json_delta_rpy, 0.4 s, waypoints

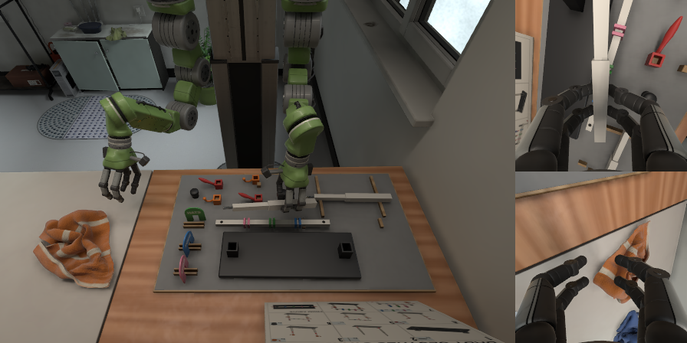R 500 -350 117, 43 -16 -89, 86 -21 46, 40, tips 18 -28 147, 18 28 147, -18 28 147, -18 -28 147. L 537 149 117, 20 -9 -98, -95 -24 -18, 13, tips 18 13 146, 18 -16 146, -18 -15 146, -18 14 145. Base. Camera 999 80 786, -66 -2 -75, -2 100 -2

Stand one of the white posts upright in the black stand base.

{"right": {"position": {"x": -0.1, "y": 0.1, "z": -0.2}, "index": {"index_x": 0.0, "index_y": -0.4, "index_z": 0.3}, "middle": {"middle_x": 0.0, "middle_y": -0.4, "middle_z": 0.3}, "ring": {"ring_x": 0.0, "ring_y": 0.1, "ring_z": 0.4}}, "left": {"position": {"x": 26.3, "y": -41.0, "z": 18.6}, "rotation": {"roll": -16.9, "pitch": -12.9, "yaw": 16.7}, "grip": 0.00, "thumb": {"thumb_x": -0.1, "thumb_y": -31.8, "thumb_z": -19.5}, "index": {"index_x": 0.0, "index_y": 44.5, "index_z": -30.6}, "middle": {"middle_x": 0.0, "middle_y": 43.2, "middle_z": -30.4}, "ring": {"ring_x": 0.0, "ring_y": -41.0, "ring_z": -27.5}}, "base": {"forward": 0.1, "left": 0.0, "turn_left": 0.0}}
